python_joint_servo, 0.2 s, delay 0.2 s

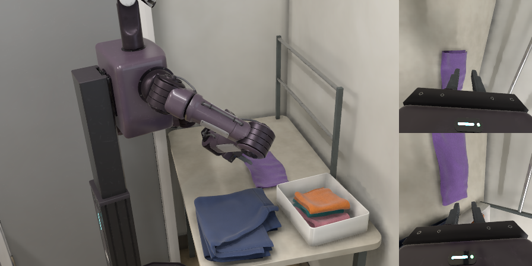R joints 60 42 -118 122 35 -84 -7, 430 -116 134, 72 -13 -68, 67 -13 73, 28. L joints -13 11 -32 116 25 -52 -92, 484 77 132, 72 -13 -68, 67 -12 73, 28. Torso joints 829. Base. Camera -344 -1450 1081, 34 81 -47, 91 -42 -7
right.servo_j([1.045, 0.741, -2.058, 2.127, 0.614, -1.466, -0.117])
right.gripper.move(0.028)
left.servo_j([-0.222, 0.195, -0.556, 2.024, 0.439, -0.913, -1.611])
left.gripper.move(0.028)
torso.move(0.829)
base.move(0.000, 0.000, 0.000)

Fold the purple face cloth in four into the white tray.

right.servo_j([1.045, 0.732, -2.073, 2.113, 0.632, -1.459, -0.121])
left.servo_j([-0.225, 0.194, -0.554, 2.011, 0.432, -0.898, -1.604])
torso.move(0.872)
